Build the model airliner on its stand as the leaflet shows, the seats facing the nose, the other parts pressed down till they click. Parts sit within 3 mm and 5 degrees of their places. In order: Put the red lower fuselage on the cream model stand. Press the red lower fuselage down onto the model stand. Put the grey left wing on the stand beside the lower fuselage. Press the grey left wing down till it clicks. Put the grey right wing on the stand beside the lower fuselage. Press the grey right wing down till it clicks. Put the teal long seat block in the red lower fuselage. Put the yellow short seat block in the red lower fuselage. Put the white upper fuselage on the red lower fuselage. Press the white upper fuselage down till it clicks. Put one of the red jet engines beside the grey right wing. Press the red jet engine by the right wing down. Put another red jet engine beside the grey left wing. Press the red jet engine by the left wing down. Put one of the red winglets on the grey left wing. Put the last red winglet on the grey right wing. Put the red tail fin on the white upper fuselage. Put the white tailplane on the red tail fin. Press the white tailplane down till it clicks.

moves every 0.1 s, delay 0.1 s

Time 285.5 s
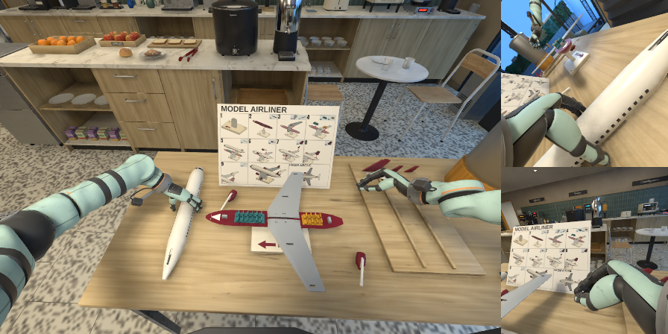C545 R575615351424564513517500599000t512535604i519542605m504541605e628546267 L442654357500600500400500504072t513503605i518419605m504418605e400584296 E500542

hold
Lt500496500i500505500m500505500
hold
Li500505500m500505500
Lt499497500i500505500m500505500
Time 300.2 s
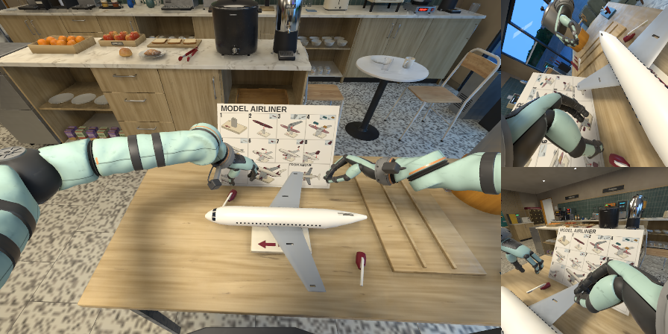C545 R549605350426567489486500599000t512534603i518542605m504541605e619535281 L490617359493599515407499462044t513489604i518432605m503433605e409560309 E500542

R500503500 L484515511502518501500
Ri499497499 L485515510503518501500
Rt501503499 L487517510503519500500
R499499498 L488518509503519500500
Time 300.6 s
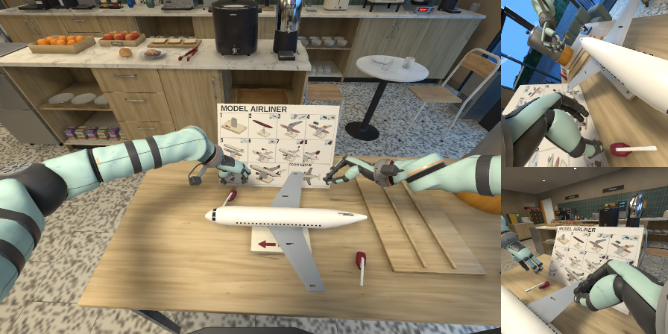C545 R550607350426567489486500599000t512535604i518542605m504541605e619536282 L484625364497598519401499489044t513489604i518432605m503433605e408566308 E500542

L489519508503518500500
L491519507503518499500
L492519505502518500500
L495516504502517500500
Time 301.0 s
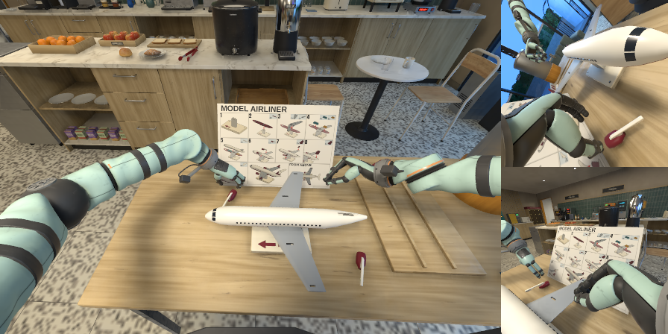C545 R549607350427567489486500599000t512535604i518542605m504541605e619536282 L480634368504597522402500518044t513489604i518432605m503433605e413575307 E500542

L497513502502515500500
L498510501502511500500
L499506500502508500500
L499502499
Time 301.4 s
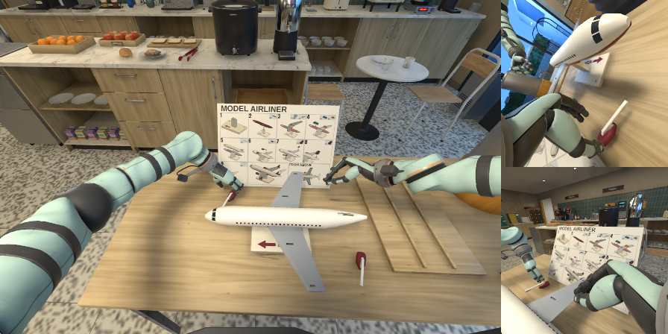C545 R549607350427567489486500599000t512535604i518542605m504541605e619536282 L479640370510597523408500539044t513489604i518432605m503433605e423580308 E500542

hold
Ri500498499 L499498499500500500500
hold
Rt500503499
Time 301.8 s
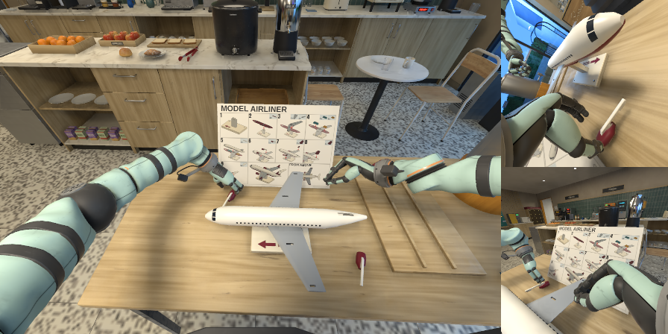C545 R549607350426567489486500599000t512534604i518541605m504541605e619536282 L479641370510597523408500540044t513489604i518432605m503433605e424580308 E500542

L499500498
L499508500500500499500
L500516501500500498500
L501519501
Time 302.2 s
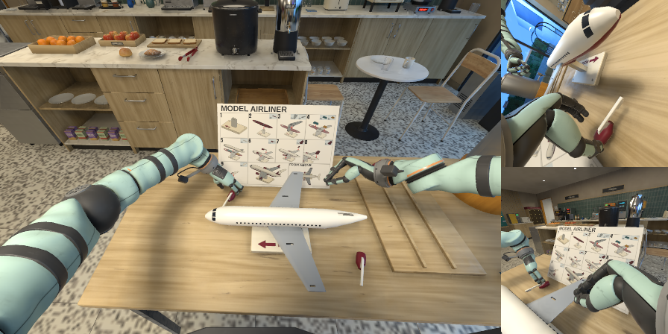C545 R549607350427567489486500599000t512534604i518540605m504541605e619536282 L479645370511597523408502540044t513489604i518432605m503433605e427582308 E500542

Rt501503499 L501517501
L501513501
Ri500501500 L501510500
L500506499
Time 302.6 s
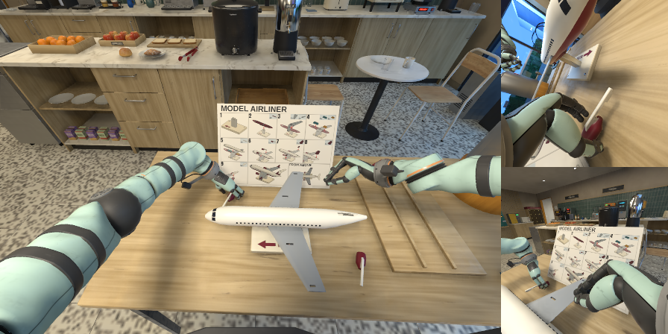C545 R549607350427567489486500599000t512534604i518540605m504541605e619536282 L479651371512597523408502540044t513489604i518432605m503433605e434583308 E500542

L499502498
L499500498
Ri501501500
hold
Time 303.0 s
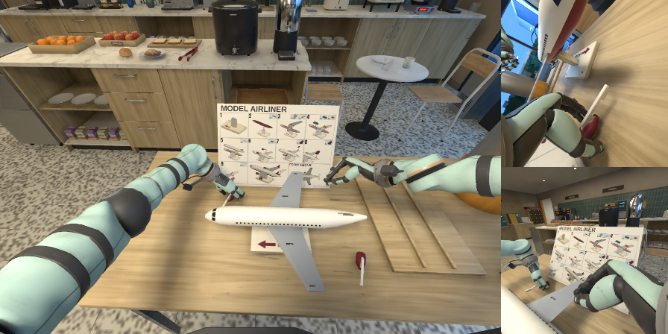C545 R549607350426567489486500599000t512534604i518540605m504541605e619536282 L480653372512597523408502540044t513489604i518432605m503433605e439583308 E500542

Rt500503499
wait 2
L499497497
L498497496
hold
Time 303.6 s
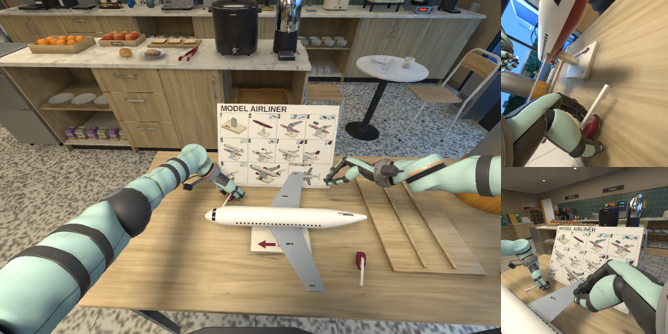C545 R549607350426567489486500599000t512534604i519540605m504541605e619536282 L480653372511597523408501540044t513489604i518432605m503433605e437583308 E500542

hold
hold
Lt500497500i500503500m500503500
Lt500494500i500505500m500505500
Li500505500m500505500
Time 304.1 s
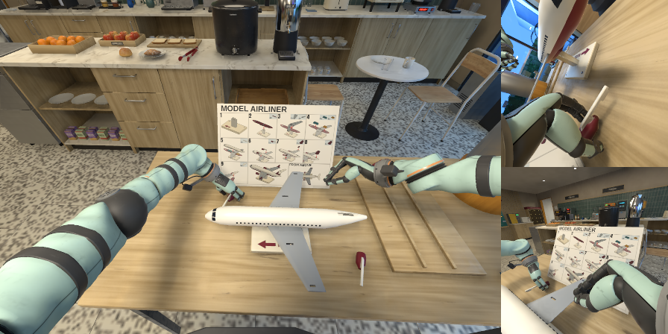C545 R549607350426567489486500599000t512534604i519540605m504541605e619536282 L479653371511597523408502540043t513489604i518433605m503433605e437584308 E500542

Lt500495500i500505500m500505500
Lt500496500i500505500m500505500
Lt500496500i500505500m500505500
Lt500496500i500505500m500505500
